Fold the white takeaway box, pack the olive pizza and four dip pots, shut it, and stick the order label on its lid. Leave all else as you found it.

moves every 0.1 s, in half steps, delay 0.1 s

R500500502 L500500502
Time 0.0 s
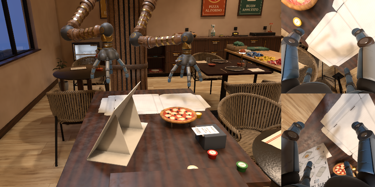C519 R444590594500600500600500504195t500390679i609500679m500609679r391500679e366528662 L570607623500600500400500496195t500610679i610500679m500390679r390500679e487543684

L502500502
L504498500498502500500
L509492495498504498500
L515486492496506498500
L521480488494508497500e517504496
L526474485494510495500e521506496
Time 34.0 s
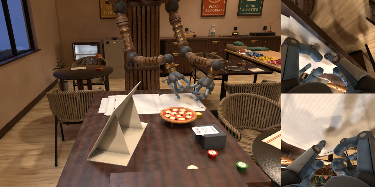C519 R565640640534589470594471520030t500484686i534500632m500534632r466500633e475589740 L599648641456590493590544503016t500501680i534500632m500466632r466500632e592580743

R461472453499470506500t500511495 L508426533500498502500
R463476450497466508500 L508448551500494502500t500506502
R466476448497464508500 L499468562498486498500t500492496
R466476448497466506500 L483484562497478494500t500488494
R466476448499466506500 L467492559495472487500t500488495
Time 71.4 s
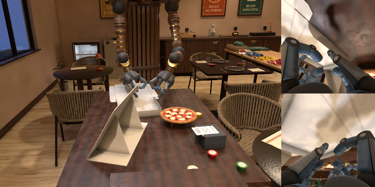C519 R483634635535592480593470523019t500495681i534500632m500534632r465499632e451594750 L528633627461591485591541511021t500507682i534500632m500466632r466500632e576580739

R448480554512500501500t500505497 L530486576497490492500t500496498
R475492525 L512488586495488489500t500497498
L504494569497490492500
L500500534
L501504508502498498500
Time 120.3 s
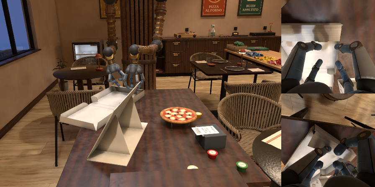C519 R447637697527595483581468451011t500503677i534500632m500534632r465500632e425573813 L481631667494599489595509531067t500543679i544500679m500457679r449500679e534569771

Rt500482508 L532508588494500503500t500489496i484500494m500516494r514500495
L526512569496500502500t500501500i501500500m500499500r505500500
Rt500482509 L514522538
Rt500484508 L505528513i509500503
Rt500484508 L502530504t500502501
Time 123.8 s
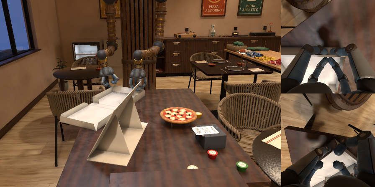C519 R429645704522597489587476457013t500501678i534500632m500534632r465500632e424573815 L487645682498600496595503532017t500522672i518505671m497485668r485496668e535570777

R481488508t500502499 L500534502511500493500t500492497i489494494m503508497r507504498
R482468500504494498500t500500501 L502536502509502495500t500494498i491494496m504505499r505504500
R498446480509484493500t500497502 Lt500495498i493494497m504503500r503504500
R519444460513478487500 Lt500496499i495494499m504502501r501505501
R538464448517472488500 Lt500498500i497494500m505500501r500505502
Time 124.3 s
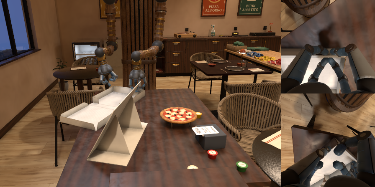C519 R427636703526596494589474463013t500502678i534500632m500534632r465500632e423573806 L487646682502600502595498532019t500523673i518506670m495484669r485495669e534569772

R553486444517470488500 Lt500498500i499494500m505499502r499505502
R557500442517470488500 Lt500499500i500494500m505498502r498505502
R556518452515472490500 Lt500499500i501494501m505498502r497505502
R554540466513476489500 L502522504502500500500t500499500m505497502
R548562485509482491500 Lt500499500i500494501r498505502
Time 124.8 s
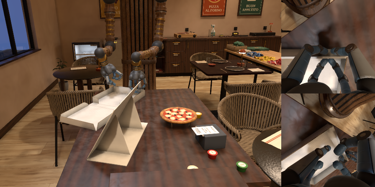C519 R442636690534592518593469483014t500500679i534500632m500534632r465500632e423568779 L487648682502600502595498532025t500526675i521506672m495481671r481495671e534569772

R540580504505488492500 Lm505500501
R530570519500492496500 Lt500498499i498495500r500505501
R519538526
R511518523
R505516513
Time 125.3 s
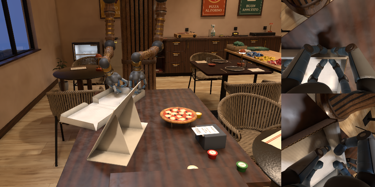C519 R450650692536590525593465490014t500500679i534500632m500534632r465500632e424567778 L487648682501600502595498532027t500526675i521505673m495480672r480495672e534569772

R501516506
R502512504t500498501
Rt500496502
Rt500495503
Rt500494503
Rt500493504 L502508504t500499500i501496500m504498502r498504502
Rt500492504 L502502504t500506502i508496503m504491504r491504504
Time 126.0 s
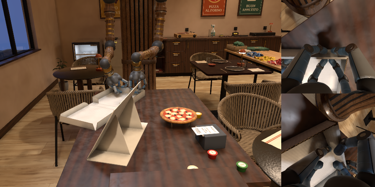C519 R450651693536590524593465490011t500503677i534500632m500534632r465500632e424568778 L487648682501600502595498532027t500526675i522505673m495479672r479495672e534569772

L502498502t500512503i516496505m504483506r483504506
Rt500491505 L502498502t500513503i517496505m504482505r482504505
L502496502t500509502i513498503m502486503r487502503
Rt500490505 Li506499501m501493501
Rt500489506
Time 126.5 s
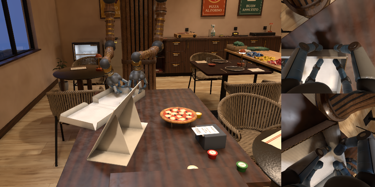C519 R450651693536590524593465490011t500503677i534500632m500534632r465500632e424568778 L487647682502600503595498532061t500540679i540500679m500459679r460500678e534569772

L500502500
Rt500489506 L500506500
L500512502m500501500
L500516502
L500516502
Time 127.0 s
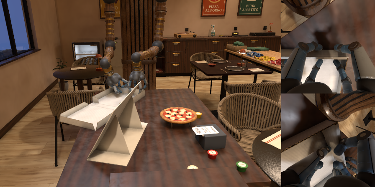C519 R450651693537590524593465490011t500503678i534500632m500534632r465500632e424568778 L487649682502600503595498532062t500541679i540500679m500459679r459500679e534569772

Rt500488506 L502512500
L502508500r500501500
Rt500487506
Rt500483507
Rt500486506
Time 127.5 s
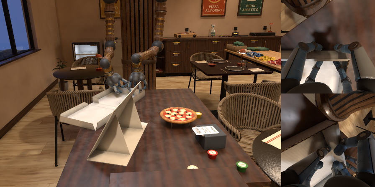C519 R450651693537590524593465490012t500502677i534500632m500534632r465500632e424567778 L487650682502600503595498532061t500541679i540500679m500460679r460499678e534569772

Rt500485507 L502502502t500494500i495500500m500505500r504501500
Rt500487506 L502502502498500502500t500489500i489500500m500510500r510501500
R502512504 L502500500t500488500i488500500m500511500r511501500
L500500500498500502500t500488500i488500500m500501500r504500500
Rt500485508 L500502502496500502500t500488500i488500500m500497500r497500500
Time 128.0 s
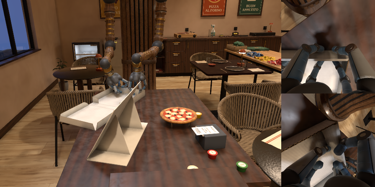C519 R451651693537590524593465490013t500501677i534500632m500534632r465500632e424567778 L487650682501600501595499532042t500528680i528500679m499466679r466499679e534570773

Rt500484508 L500504502496500504500t500499499i497500499m500503499r503500499
L500504500t500492494i488499492m501520492r519501492
Rt500488506 L500504500500500500500t500483488i476499484m501534483r534501483
R500506504t500488507 L502502502t500475484i466498477m501538477r539501476
R498494500 L502500502i469497480r529503483
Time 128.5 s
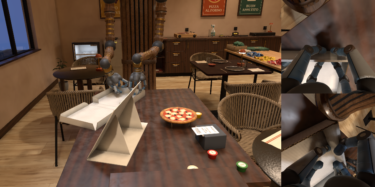C519 R451651693537590524593465490014t500500678i534500632m500534632r465500632e424568778 L487651682500600499595501532032t500524677i521504675m499472677r477496675e535570775

R498470502500502500500t500487507 L502498504498500502500i474494482r526506484
R497444506498504502500t500489505 L504500504t500479487i476492484m501533479r525507485
R497436512496510504500t500501499 L503502506498500500500m501532480r525507485
R496450518491518505500t500507497 L501504506498500500500i478492485r525507485
R495468524487524505500t500510495 L501502506496500502500
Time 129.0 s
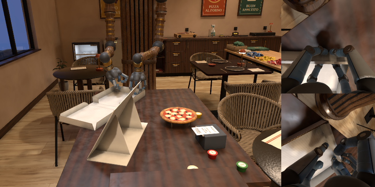C519 R450638694536592517593467484023t500492683i534500632m500534632r465500632e424570786 L487651683499600497595502532022t500519674i517503673m499477676r479497674e536571777

R493476525485526506500t500508496 L502502504494500503500
R495482528483528506500 L502500502492500503500t500485491i479493486m503524483r521508487
R497490526483530506500 L502500502491500505500t500487492m506518488
R499498526485528508500 L500500504491500505500
R501504524485528508500 L502500504491500505500
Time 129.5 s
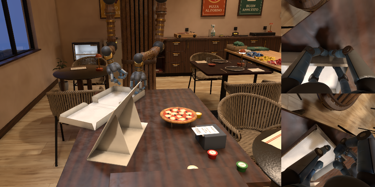C519 R449633700531595494588469465015t500499679i534500632m500534632r465500632e424573808 L488651683496599491595507531011t500515673i515501672m496485672r483498672e537572783

R504506519487522507500 Li480493486m507518487r519509488
R503504510494510503500 L500500502502500498500
L498502500507500495500m508518488
L498502498509500495500r519509488
L500502500508498497500m509517488r518510488
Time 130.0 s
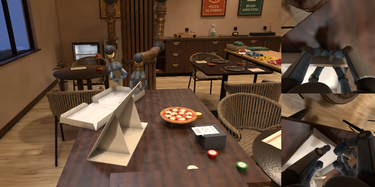C519 R449634702527595486585469458015t500499679i534500632m500534632r465500632e424573815 L488651683497600494595505531009t500514672i514501672m496485672r484498672e536571780

hold
L502500502500500500500
hold
Lt499488492m510516489r518511488
L500502502
R500500502
R502500504 L500502504
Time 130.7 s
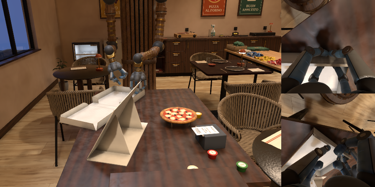C519 R449634702528595486585469458015t500499679i534500632m500534632r465500632e424573815 L488651683498600496595503532009t500514672i514501672m496485671r484498672e536571779

L500502502t499488491i480492486m511516489r518512488
L500502502
hold
Lt499487492m512516489r518513488
hold
R504512500500502500500
R508524499 Lt499487491m513515489
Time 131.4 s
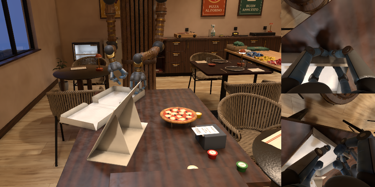C519 R449635702527595486585469457015t500499679i534500632m500534632r465500632e424573816 L487651684498600496595503532009t500514672i514501672m497486671r484499672e536571779

R506528501
R502526502
R500528504 Lt499487491i479492485m514515489r517514488
R502530504 Lt499487491
R504526502 Lt499486490m515515489
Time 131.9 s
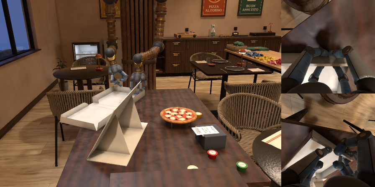C519 R449640702528595486585469457005t500509673i534500632m500534632r465500632e424573816 L488652684498600496595503532009t500514672i514501672m497485672r483499672e536571779

Rt500491506 Lt499486490
Rt500487508 Lt499486490m516515489r518515487
Lt499486490
Lt499489493i484494489m508512492r514507491
Rt500485509 L498496502t500496498i494498497m504504498r505504498
Rt500483510 Lt500501500i501500500m500499500r499500500
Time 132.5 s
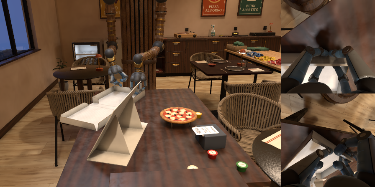C519 R449641702528595485585468457003t500511672i534500632m500534632r465500632e424573816 L488652684498600496595503532010t500515673i514502672m496485672r483498673e536571779

Rt500482511 Lt500501500
Rt500480511 Lt500501499i502499500m501498499r499501499
Rt500479512 L500498500
Rt500473513 L500500500t500500499i501499500
Rt500476513
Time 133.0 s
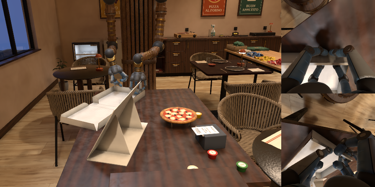C519 R450641702528595485585468458005t500509673i534500632m500534632r465500632e424573816 L487651684498600495595504532016t500518673i516502672m496482672r480498673e536571779

Rt500474513 Lt500499499m501501500
Rt500473513
Lm502501500r501501499
Rt500471513 Li500499499
Rt500469514 Lt500498499
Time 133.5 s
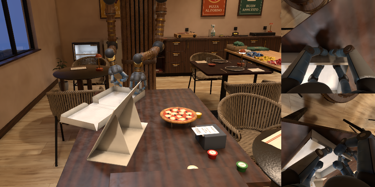C519 R450640701528595485585468458007t500507674i534500632m500534632r465500632e424573816 L487651683498600495595504532016t500518673i516502672m497482672r480498673e536571779

hold
L500500500i500499500m501501500
Rt500469514 Lr502502499
Rt500468515
Li499499500m501502499
Rt500468515
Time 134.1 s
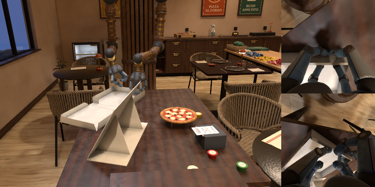C519 R450640701528595485585468458009t500505675i534500632m500534632r465500632e424573816 L487651683498600495595504532015t500517673i517502672m497482672r481499673e536571779

Rt500466515 L500498500t500507501i508498502m502493501r493501501
Rt500465515 L500496500t500514504i516498505m503485505r486502504
Rt500463515 L500486502t500518505i520498506m504480506r482502505
Rt500462515 L500470502t500512505i512500505m502488505r489500505
L504446496t500505502
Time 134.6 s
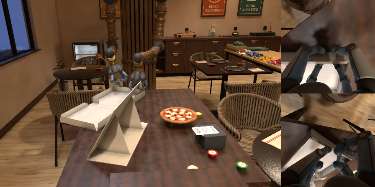C519 R450640701529595485585468458009t500505676i534500632m500534632r465500632e424573816 L487648684498600495595504532046t500533677i533499677m500467677r467501677e536571779

Rt500461515 L513422487t500501501
R502502502 L521410478
R509462489t500460515 L527408473500502500500
R508430479502500504500 L536410468496502502500
R497414475498500504500t500477505 L544412465489500505500m500499500
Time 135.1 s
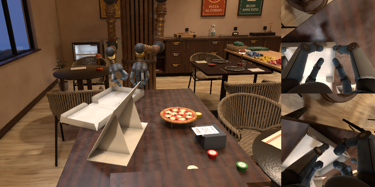C519 R452633699528595485585469458041t500473689i534500632m500534632r465500632e424573812 L493626678497600494595505531051t500536679i535500679m500465679r464500679e537571777

R481408474491498505500t500515496 L548414463487500507500
R463412468485496506500t500528492 L550416463485500506500
R452416462483496506500t500529491 L551418461485500508500
R450420460483498508500t500518492 L553418460485500508500
R450420460481496508500t500510495 L542438468487500505500
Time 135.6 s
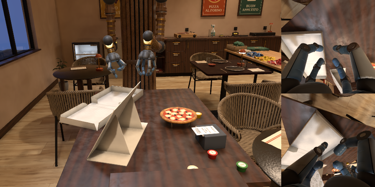C519 R443609690523594475587468463022t500493683i534500632m500534632r465500632e424573806 L506602667490598481594516530052t500536679i535500679m500464679r464500679e539570774

R450418460481496508500 L520472486
R450420462481496508500
R450420462481496508500 L500502502500500500500
R450420462481498508500
R450420460481498508500
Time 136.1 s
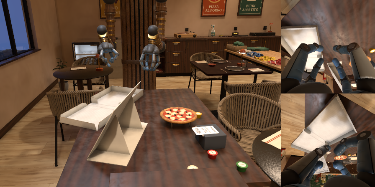C519 R429586678518589459591469472015t500500679i534500632m500534632r465500632e423572797 L510596664488597477594518529052t500536679i535500679m500464679r464500679e539570773

R450422460481496508500
R450420460481496508500
R450420462481498508500
R452420462481498508500
R452420462481496508500
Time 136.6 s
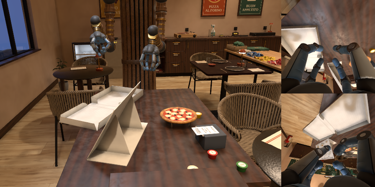C519 R415564666513582444594471480015t500500679i534500632m500534632r465500632e420569784 L510596664489597477594518529052t500536679i535500679m500464679r464500679e539570773

R450420460481496508500
R448420460481496508500
R448420462481498508500
R452420462479498508500
R452420462479496508500
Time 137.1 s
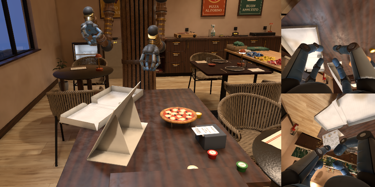C519 R401541654510572431596475488015t500500679i534500632m500534632r465500632e415564770 L510596664489597477594518529052t500536679i535500679m500464679r464500679e539570773

R450422462481496508500
R448420460481498508500
R450420460479498508500
R452420462479496508500
R463438474485498506500
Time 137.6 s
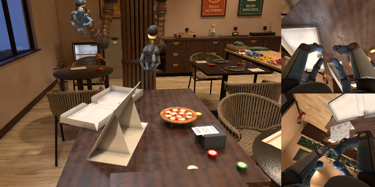C519 R388518642508559420598481496015t500500679i534500632m500534632r465500632e408557756 L510596664489597477594518529052t500536679i535500679m500464679r464500679e539570773

R483472490492500503500
R498496500
hold
hold
hold
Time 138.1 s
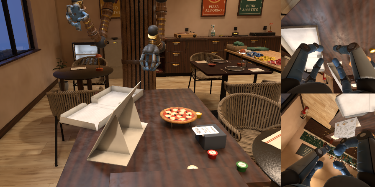C519 R384512639508555417598483498015t500500679i534500632m500534632r465500632e407555755 L510596664489597477594518529052t500536679i535500679m500464679r464500679e539570773

Lt500501500i501500500r499500500
Lt500515504i516500504m500485504r485500504
Lt500549505i550500504m500451504r451500504
Lt500575495i576500496m500422494r422500494
Lt500574482i582500480m500419482r419500482
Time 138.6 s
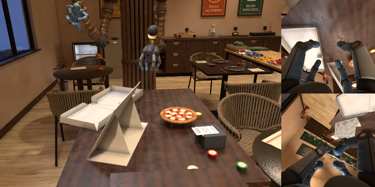C519 R384512639507555417598483497015t500500679i534500632m500534632r465500632e407555755 L510596664489597477594518529142t500583684i579500684m500421684r421500684e539570773

Lt500551478i559500477m500441478r441500478
Lt500528483
Lr488500492
hold
Lt500504495
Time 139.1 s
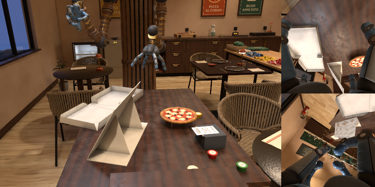C519 R384512639507555417598483497015t500500679i534500632m500534632r465500632e407555755 L510596664489597477594518529195t500636661i637500662m500362662r362500662e539570773

Lt500501497
hold
L500500502
L500498500
L498496498
R500500502 L499492494498502502500
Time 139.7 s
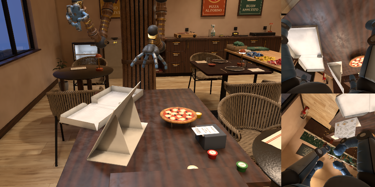C519 R384512639507555417598483497015t500500679i534500632m500534632r465500632e407555755 L510596664489597477594518529195t500637659i638500662m500362662r362500662e539570773

L499490490
L499486488498502502500
L500484484498502502500
L500480482496504502500e508496479
L500478480496504504500e511494477
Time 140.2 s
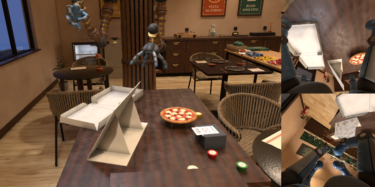C519 R384512638507555417598483497015t500500679i534500632m500534632r465500632e407555755 L509591659486596475595520526195t500637659i638500662m500362662r362500662e540569769

L502474478496504504500e509492475
L503472476496506502500e507492473
L505472474496506502500e510492469
L505468472494506501500e512490467
L509464471494504501500e514488467
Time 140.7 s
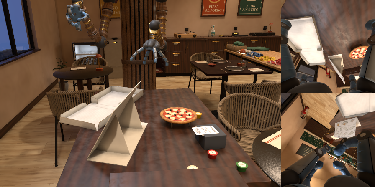C519 R384512638507555417598483497015t500500679i534500632m500534632r465500632e407556755 L510583652484594471595523520195t500637659i638500662m500362662r362500662e542567761

L512462469494506501500e516486464
L514462469494508501500e520486462
L516460468494508501500e524484462
L522458466492506499500e527482461
L526458469492506497500e531480461
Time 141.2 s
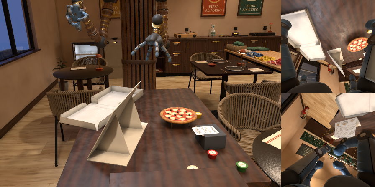C519 R384512638507555417598483497015t500500679i534500632m500534632r465500632e407555755 L514572642482593467596524513195t500637659i638500662m500362662r362500662e548562751

L527458471494508497500e534478462
L531458471494508497500e538476462
L535458472494510495500e542476462
L537458474495510493500e546474463
L537458478495512493500e552470466
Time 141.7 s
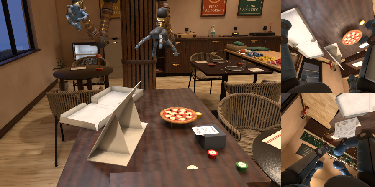C519 R384512638507555417598483498015t500500679i534500632m500534632r465500632e407556755 L523560634483592464598519503195t500637659i638500662m500362662r362500662e559556741

L532458481495514493500e556468468
L522456486495518493500e560464468
L505458494497524494500e566460469
L487466507498528496500e566456471
L468476521500532496500e563456475
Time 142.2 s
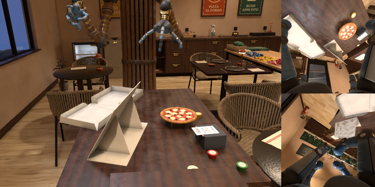C519 R384512638507555417598483498015t500500679i534500632m500534632r465500632e407555755 L525549631481591464597512480195t500637659i638500662m500362662r362500662e576546733

L452484533502536498500e561456477
L451490543506534501500e561452479
L463492546508528501500e563448481
L483492542508520501500e566444485
L506490533508510503500e572442490
